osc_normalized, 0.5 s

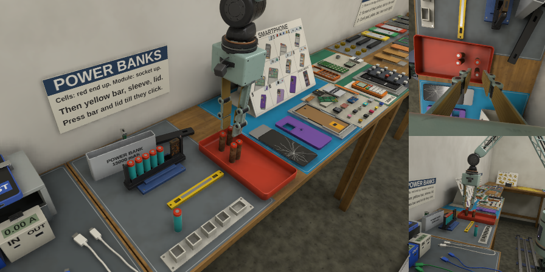R 723 212 80, 0 0 -100, 100 -1 0, 35. Camera 249 767 597, 58 -54 -61, -67 -74 3

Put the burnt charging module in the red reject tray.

[0.054, 0.216, 0.307, 0.000, 0.000, 0.000, 0.60]
